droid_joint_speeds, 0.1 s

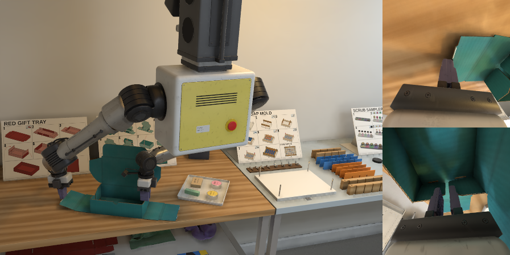R joints 45 2 -101 90 44 -80 39, 291 104 70, 0 1 -100, 84 -55 0, 16. L joints 35 42 -54 58 66 -69 -25, 503 423 32, -7 -10 -99, -54 -83 12, 0. Torso joints 747. Base. Camera -1192 662 985, 83 -43 -34, -44 -90 5

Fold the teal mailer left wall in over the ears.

[0.01, 0.00, 0.01, 0.02, 0.01, -0.01, 0.01, 0.79, 0.01, 0.14, 0.06, 0.30, 0.31, -0.34, 0.05, 1.00, -0.007, 0.000, 0.000, 0.00]
